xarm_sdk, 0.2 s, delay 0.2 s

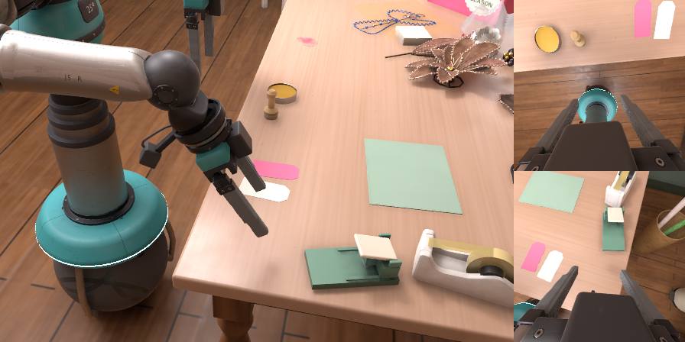R 514 -394 101, 46 12 -88, 22 -98 -2, 80. L 335 -53 139, 0 0 -100, 0 -100 0, 80. Camera 594 -892 581, -13 76 -64, 98 19 3
right.set_servo_cartesian([513.6, -394.2, 101.2, -178.6, -28.4, 11.9])
right.set_gripper_position(850)
left.set_servo_cartesian([335.0, -52.8, 138.7, -180.0, -0.1, 0.0])
left.set_gripper_position(850)

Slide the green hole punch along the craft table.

right.set_servo_cartesian([592.9, -409.9, 61.3, -179.8, -38.1, 16.3])
left.set_servo_cartesian([335.1, -52.7, 138.6, -180.0, 0.0, 0.0])
